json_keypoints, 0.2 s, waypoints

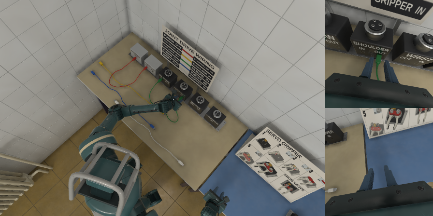R 484 -300 930, 68 18 -71, 25 -97 0, 30. L 614 297 871, 71 19 -68, 26 -97 0, 30. Base. Camera 171 -124 2262, 21 29 -93, 85 -53 3
{"right": {"points": [402.1, -321.1, 1015.7, 477.3, -275.9, 930.1, 489.9, -324.0, 930.2]}, "left": {"points": [529.5, 274.8, 952.7, 620.6, 273.4, 870.7, 607.8, 321.5, 870.7]}, "base": [0.0, 0.0, 0.000]}

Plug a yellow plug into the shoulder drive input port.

{"right": {"points": [401.7, -321.1, 1016.1, 476.9, -275.9, 930.5, 489.5, -324.0, 930.6]}, "left": {"points": [490.8, 282.7, 969.4, 580.2, 268.3, 886.9, 574.2, 317.7, 886.7]}}
